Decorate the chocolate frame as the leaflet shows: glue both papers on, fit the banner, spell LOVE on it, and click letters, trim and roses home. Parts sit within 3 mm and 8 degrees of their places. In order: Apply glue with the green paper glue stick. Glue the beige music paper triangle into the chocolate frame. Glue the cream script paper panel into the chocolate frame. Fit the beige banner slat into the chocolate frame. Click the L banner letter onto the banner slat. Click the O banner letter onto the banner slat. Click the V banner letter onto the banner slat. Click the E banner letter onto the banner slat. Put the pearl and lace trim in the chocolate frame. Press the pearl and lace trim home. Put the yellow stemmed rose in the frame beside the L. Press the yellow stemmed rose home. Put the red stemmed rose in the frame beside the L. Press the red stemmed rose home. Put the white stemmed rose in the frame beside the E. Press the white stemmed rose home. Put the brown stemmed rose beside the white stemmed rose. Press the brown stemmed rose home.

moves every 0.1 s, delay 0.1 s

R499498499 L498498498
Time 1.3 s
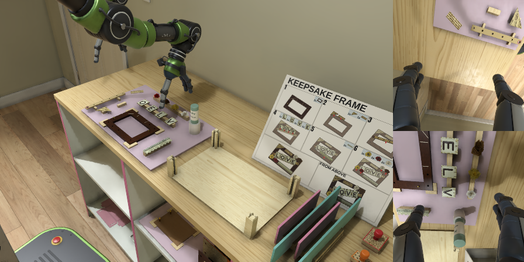C537 R481667518500600500562500578126t500425646i512574647m488574647e441581468 L408656589500600500438500422126t500575645i512426647m488426647e365567543

R501495502501500499500 L500499498501503498500
R506490508503500498500 L503501498502508495500
R511483514505500496500 L506503497502514493500
R515477520507500495500 L508505496503519490500
R524469523509501493500 L510505495504524489500
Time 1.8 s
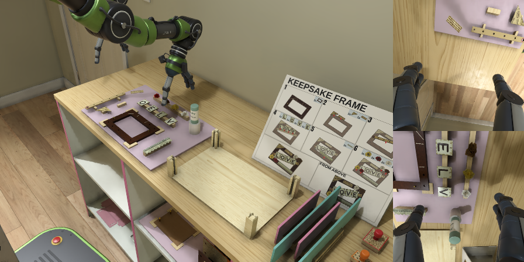C537 R483664521502600503562496578126t500425646i512574647m488574647e441581468 L410657589505600501431504428126t500575645i512426647m488426647e364570541

R535461524511503491500 L511506493505530487500
R550451522513505489500 L510503489506537486500
R562441519515507487500 L507501483507544486500
R576431511517509485500 L501497476508550488500
R586424500518511484500 L493492470509555490500
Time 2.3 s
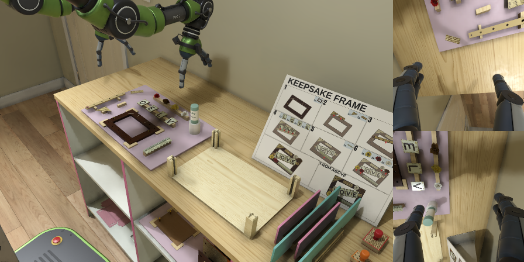C537 R501647531517597518564475572126t500425646i512574647m488574647e445578469 L415659585524597501408523468126t500575645i512426647m488426647e359582531

R595419484517514483500 L482486465510558494500
R600416468516516482500 L472481462510560499500
R599419451514517482500 L462477461511558503500
R595424438513518483500 L454474463511554508500
R584434430510517485500 L450472466511548510500
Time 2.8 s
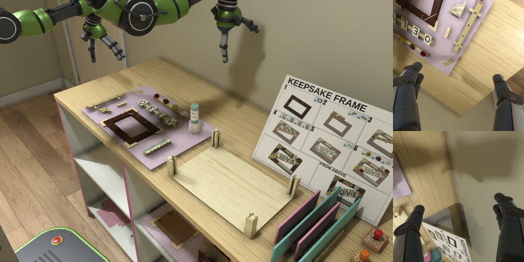C537 R540615521543584532567446551126t500425646i512574647m488574647e458573462 L406653572526596492415527545126t500575645i512426647m488426647e344599512

R573443427508516487500 L449470471510542512500
R558453432506514489500 L452471476509535512500
R546461439505513491500 L456474481508529512500
R534472450503510493500 L462477485506523511500
R524484458501508496500 L467480488505518510500
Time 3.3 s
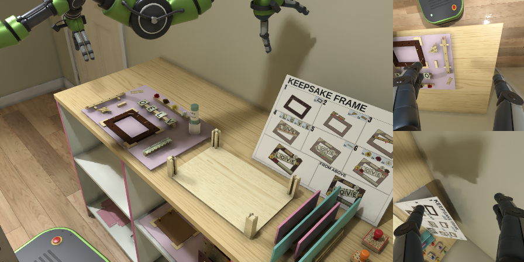C537 R567594494562573530566431530126t500425646i512574647m488574647e469569449 L387642562508600496448507585126t500575645i512426647m488426647e328606497

R514493470500506498500 L476485492504512507500
R507497482 L485491495
L493496498501503502500
hold
hold
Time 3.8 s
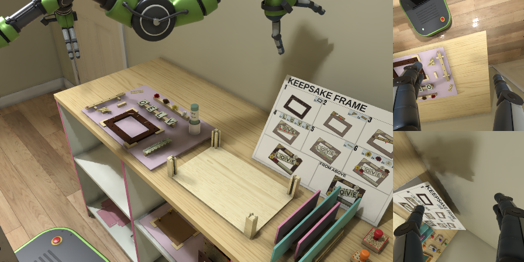C537 R573592485566571526566429526126t500425646i512574647m488574647e471568445 L380637559500600500460500592126t500575645i512426647m488426647e322607492

hold
hold
hold
R496498499 L498500499
L497500499
R496497500
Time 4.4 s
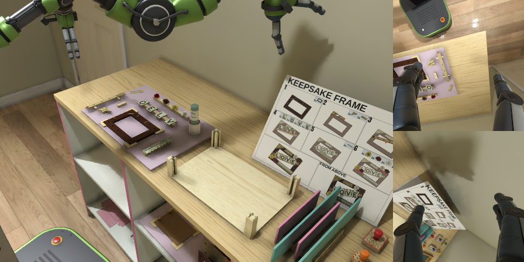C537 R572592484566571526566429526126t500425646i512574647m488574647e471568444 L380637559500600500460500592126t500575645i512426647m488426647e322607492

R497498500
hold
hold
hold
B500494494
B501481484
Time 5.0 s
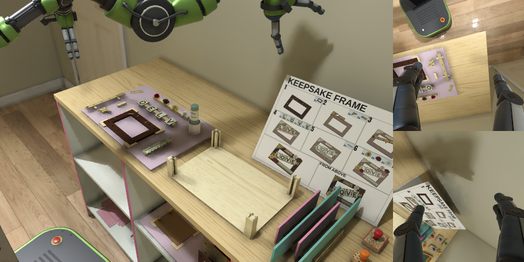C537 R572592484566571526566429526126t500425646i512574647m488574647e471569444 L380637559500600500460500592126t500575645i512426647m488426647e322607492

B501467472
B500459464
B500457461
B501461466
B501472476
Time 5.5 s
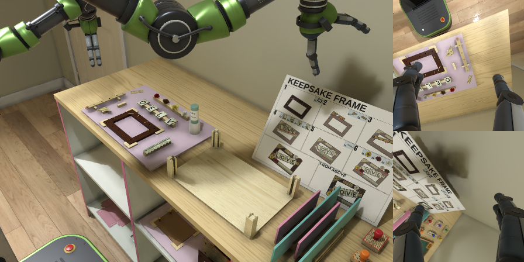C537 R592592445568571518569430518126t500425646i512574647m488574647e484569421 L409637542499600500471500596126t500575645i512426647m488426647e340607483

B500488489
hold
hold
hold
hold
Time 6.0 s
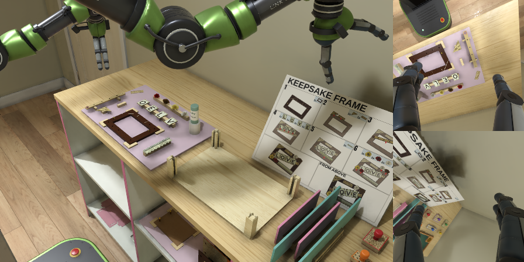C537 R593590438569571516569429517126t500425646i512574647m488574647e488569412 L413638539500600499474501596126t500575645i512426647m488426647e348607479

hold
hold
hold
hold
hold
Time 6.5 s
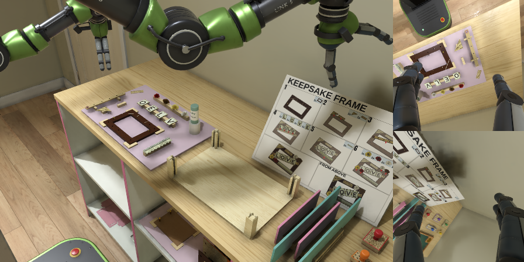C537 R596592435569571516569430516126t500425646i512574647m488574647e489569411 L416637537499600500474500597126t500575645i512426647m488426647e348607479

hold
hold
hold
hold
R499501499 L499501499
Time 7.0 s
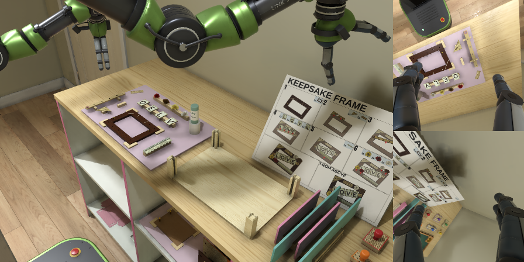C537 R595592436569571516569429516126t500425646i512574647m488574647e489569411 L415637538500600500474500596126t500575645i512426647m488426647e348607479

R498506500e501506501 L498507500e501507501
R497514501e501515501 L497516501e501516501
R497524501e500523501 L497526501e501524501
R498531501e500528501 L498533500e500527500
R499531500e500528501 L499532500e501528500
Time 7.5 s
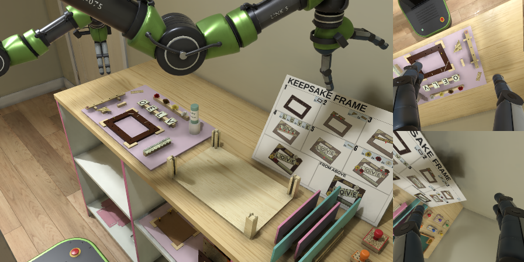C537 R594597436569571516569429516126t500425646i512574647m488574647e489573411 L415643538500600500474500596126t500575645i512426647m488426647e348611479

R498530500e500528501 L499531499e501528501
R498528499e500528501 L499528500e501528501
R498527500e500527501 L498528500e501528501
R498526500e501527501 L498527500e502528501
R498525500e501526501 L498526500e502528501
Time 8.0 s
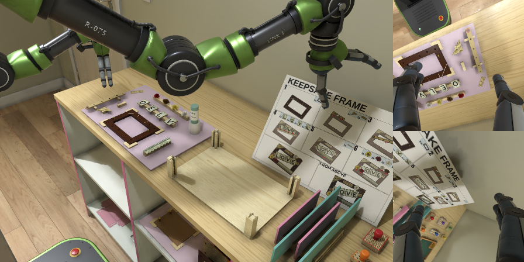C537 R595610436569571516569429516126t500425646i512574647m488574647e489584411 L415655538500600500474500596126t500575645i512426647m488426647e347622479

R498521500e502525501 L499522500e503528502
R498514500e502518501 L499515500e503522502
hold
hold
R498499500
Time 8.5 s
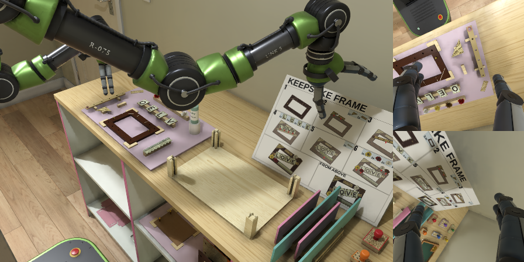C537 R595617436569571516569430516126t500425646i512574647m488574647e489594411 L415662538500600500474500596126t500575645i512426647m488426647e348632479

hold
hold
L509502496500503500500t500498500i500502500m500502500
L520503492500507500500t500490500i500510500m500510500
L537506486500512500500t500488500i500512500m500512500
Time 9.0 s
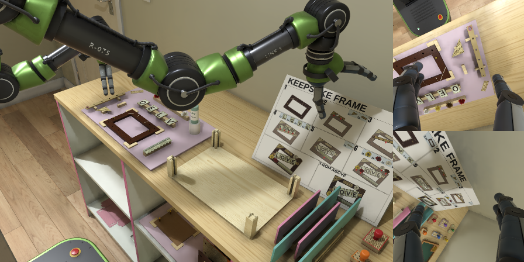C537 R594617436569571516569429516126t500425646i512574647m488574647e489594411 L416663537500600500475500597126t500574646i512428647m488428647e348632479

L550508481500517500500t500489500i500511500m500511500
L560510477500520499500t500489500i500511500m500511500
L565511474500522499500t500489500i500511500m500511500
L567511473500522499500t500489500i500511500m500511500
L567512473499523499500t500489500i500511500m500511500
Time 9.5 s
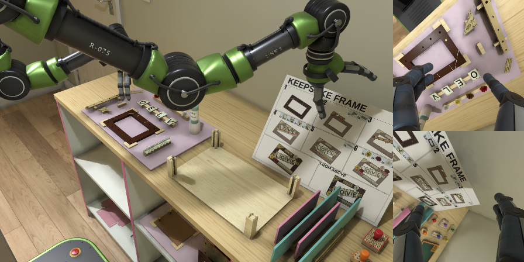C537 R595617436569571516569429516126t500425646i512574647m488574647e489594411 L437666529499600500499500600090t500554646i512447647m488447647e357631481

L567511473499523499500t500489500i500511500m500511500
L567511473499523499500t500489500i500511500m500511500
L568511473500523499500t500489500i500511500m500511500
L568511473500523499500t500492499i500507499m500507499
L566511474500522499500t500498500i500502500m500502500
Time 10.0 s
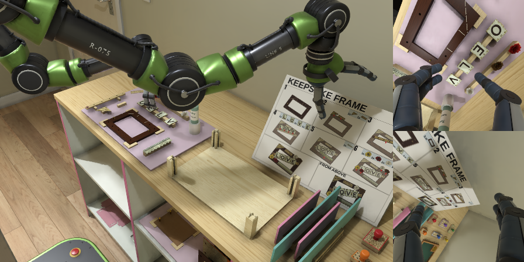C537 R595617436569571516569429516126t500425646i512574647m488574647e489594411 L465671518499600500530500595057t500538646i512463647m488463647e374626482

L562510476500521498500t500491498i500507499m500507499
L552508480500517498500t500481495i500515497m500515497
L539506485500513498500t500501500i500501500m500501500
L523503490499508499500i500495501m500495501
hold
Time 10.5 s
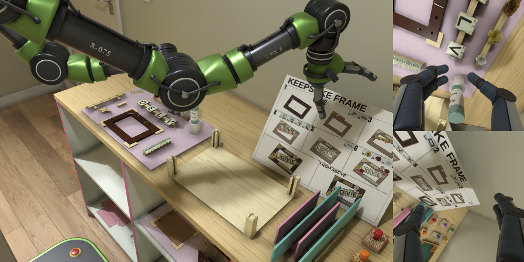C537 R595617436569571516569429516126t500425646i512574647m488574647e489594411 L487675509499600500552500585040t500528644i512472646m488472646e391617481

L502499498500502499500t500504501
L499499500
hold
hold
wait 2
L499499501
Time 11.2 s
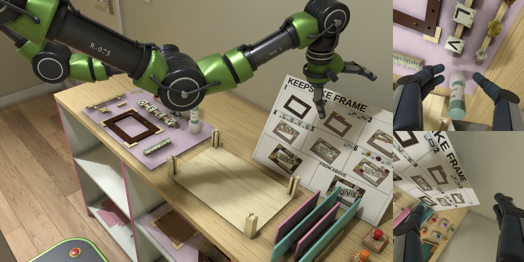C537 R595617436569571516569429516126t500425646i512574647m488574647e489594411 L488675508500600500555500584052t500535646i512466647m488466647e392616481

hold
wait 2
L505502496
L512505491
L518507487
L521506485
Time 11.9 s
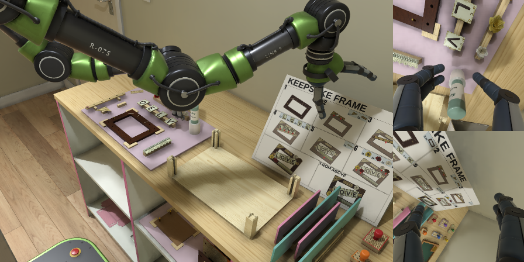C537 R594617436569571516569429516126t500425646i512574647m488574647e489594411 L491676507500600500555500584052t500535646i512466647m488466647e394615481

L519505486
L516502488
L510501492
hold
hold
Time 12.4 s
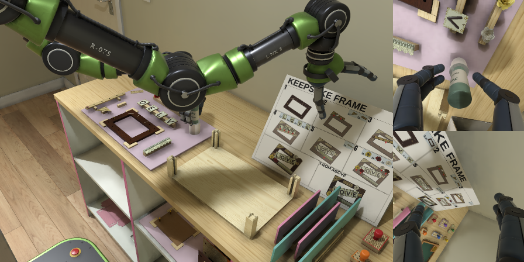C537 R595617436569571516569429516126t500425646i512574647m488574647e489594411 L498678502500600500555500584052t500535646i512466647m488466647e402608480

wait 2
Lt500496500i500504500m500504500
Lt500495500i500505500m500505500
Lt500495500i500505500m500505500
Lt500495500i500505500m500505500
Lt500495500i500505500m500505500
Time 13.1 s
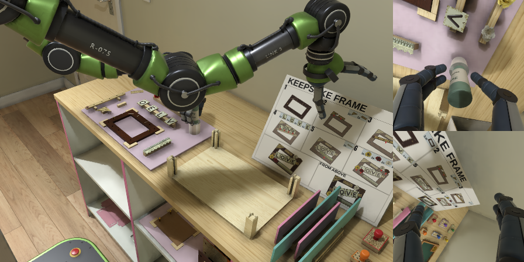C537 R595617436569571516569429516126t500425646i512574647m488574647e489594411 L498678502500600500555500584044t500531646i512470647m488470647e403608480

Lt500495500i500505500m500505500
Lt500495500i500505500m500505500
Lt500495500i500505500m500505500
Lt500495500i500505500m500505500
Lt500497500i500505500m500505500
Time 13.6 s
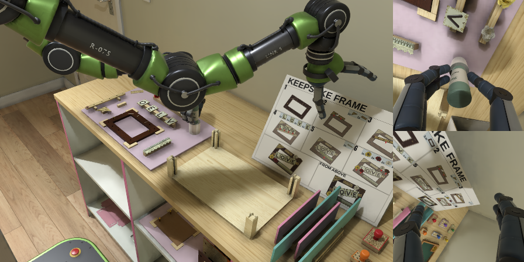C537 R595617436569571516569429516126t500425646i512574647m488574647e489594411 L498678502500600500555500584029t500524646i512478647m488478647e403608480

Lt500500499i500505500m500505500
Lt500501500i500505500m500505500
Li500505500m500500499
Lt500495499i500503499m500503499
Lt500483494i500509496m500510496
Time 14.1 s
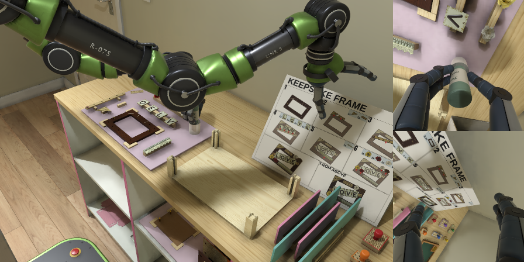C537 R595617436569571516569429516126t500425646i512574647m488574647e489594411 L498678502500600500555500584024t500524646i512484647m488483647e403608480

Lt500479492i500512495m500514495
Li500513495m500514495
Li500514494m500515494
Lt500483493
hold
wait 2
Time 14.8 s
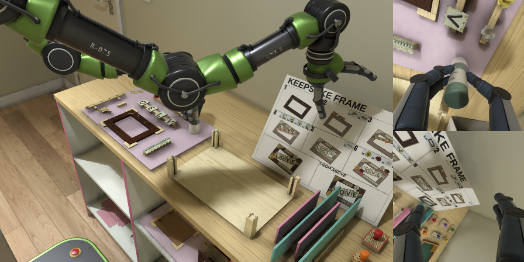C537 R595617436569571516569429516126t500425646i512574647m488574647e489594411 L498678502500600500555500584019t500520645i512484646m488483646e403608480

hold
L498498499
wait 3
L498491499
L498484500
L498478500
L497476500
L490476502
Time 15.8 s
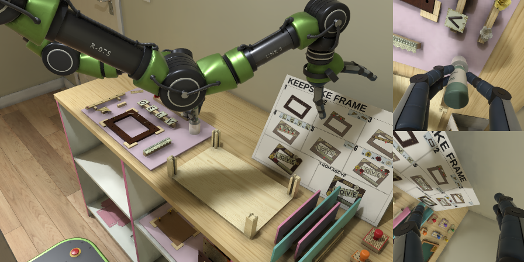C537 R595617436569571516569429516126t500425646i512574647m488574647e489594411 L498675502500600500555500584019t500520645i512484646m488483646e402608479

L480478505500498500500
L465484510500496500500
L451490513500493500500
L441496515499491500500t500481492i500516493m500518493
L435498516499489501500t500478491i500518493m500520492
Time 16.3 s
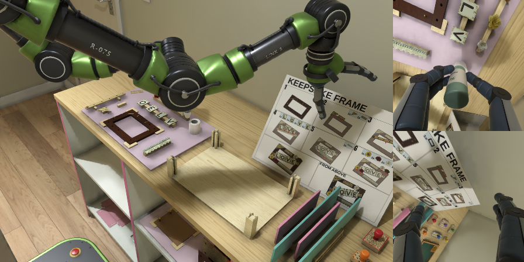C537 R595617436569571516569430516126t500425646i512574647m488574647e489594411 L490667505501600500552499586019t500520645i512484646m488483646e393615480

L433499518500489501500t500476489i500519492m500521491
L433500518500489501500
L433502518500489501500
L437505516500489501500
L450514513500491501500
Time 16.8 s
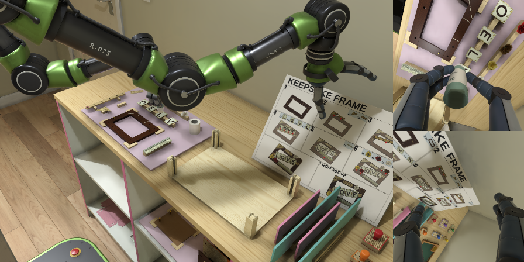C537 R595617436569571516569429516126t500425646i512574647m488574647e489594411 L464667512500600500539500592019t500520644i512484646m488483646e373626480

L466523509
L481528505
L490527502
L495519501
L497510500
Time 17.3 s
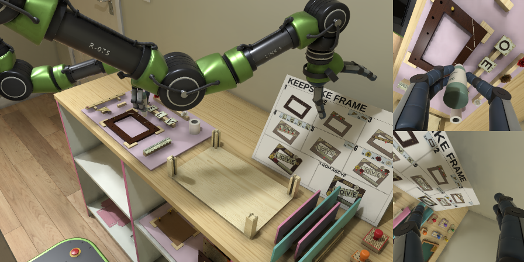C537 R595617436569571516569429516126t500425646i512574647m488574647e489594411 L451675516500600500531501595019t500520644i512484646m488483646e361630479

hold
hold
hold
hold
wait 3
L499500500
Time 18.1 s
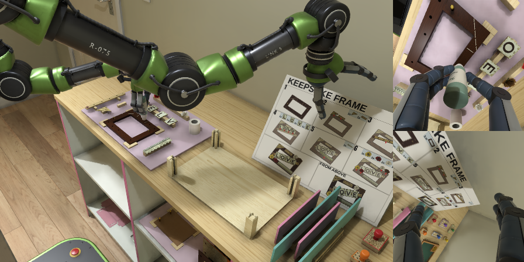C537 R595617436569571516569429516126t500425646i512574647m488574647e489594411 L450678516499600500531500595019t500520644i512484646m488483646e361630479

hold
hold
L499499500
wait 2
L499502501500500499500
L498505501
L497507502t500477490i500520491m500522490
L495506504
L494503506
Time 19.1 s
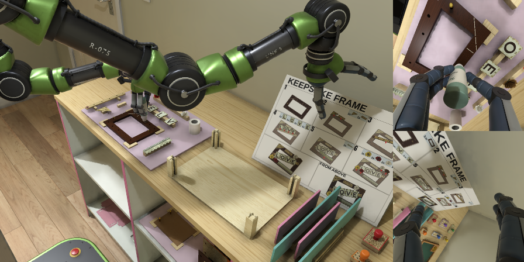C537 R595617436569571516569429516126t500425646i512574647m488574647e489594411 L450680516500600500531500595019t500520644i512484646m488483646e360630479

L492501507
L492501507
L491501507
L491501508
L491500508
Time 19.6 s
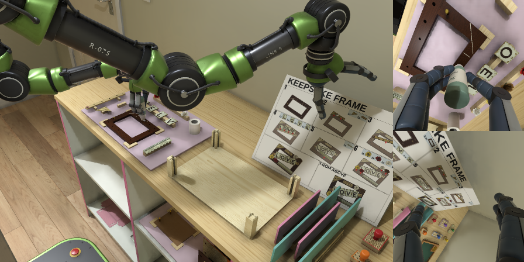C537 R595617436569571516569429516126t500425646i512574647m488574647e489594411 L448680519500600499531500595019t500520644i512485646m488484646e359631479

L492500508
L492500508
L492501508
L492501507
L493500505
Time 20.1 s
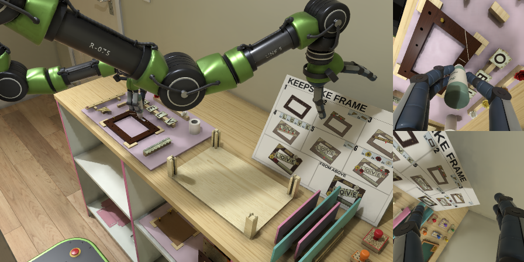C537 R595617436569571516569429516126t500425646i512574647m488574647e489594411 L445680522500600500531500595019t500520644i512485646m488484646e357631480

hold
hold
hold
hold
L496497503
L493494507
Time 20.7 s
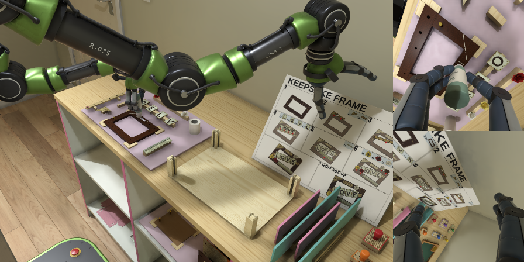C537 R595617436569571516569429516126t500425646i512574647m488574647e489594411 L444680523500600500531500595019t500520644i512485646m488484646e356631480

L488493515
L485495520
L486501519
L489505514
L491505510
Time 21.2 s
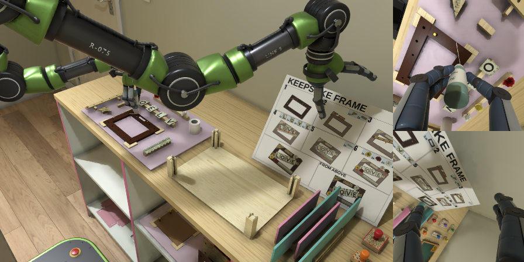C537 R595617436569571516569429516126t500425646i512574647m488574647e489594411 L440679528500600500531500595019t500520644i512485646m488484646e354631480

L492503508501500500500
L491501507
L491500508
L491500508
L491500507
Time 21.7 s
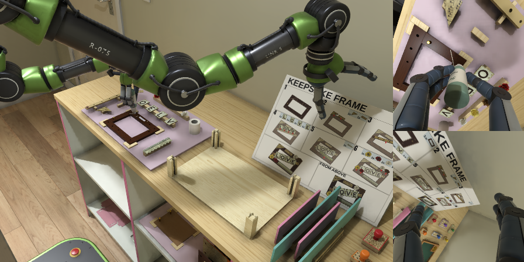C537 R595617436569571516569429516126t500425646i512574647m488574647e489594411 L437680532500600500531500595019t500520644i512485646m488484646e353632480

L491500504
L490500500
L490500496
L490500494
L490500493
